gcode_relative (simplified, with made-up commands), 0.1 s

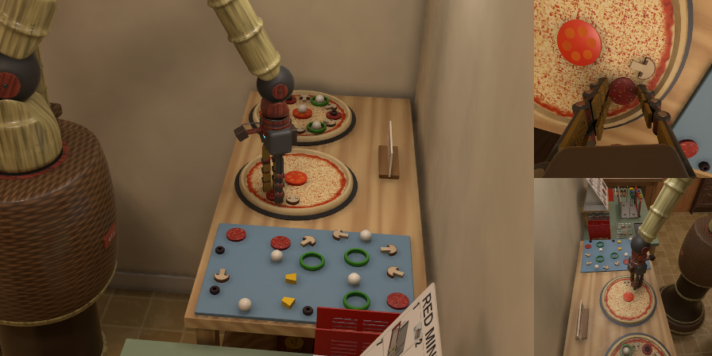R 517 251 35, 0 0 -100, 50 -87 0, 42. Base. Camera 827 -1168 1042, -19 81 -56, 97 22 0

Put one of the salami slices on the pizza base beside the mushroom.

G91 G1 X-0.8 Y0.5 Z0.0 A0.0 B0.0 C0.0 S52.9
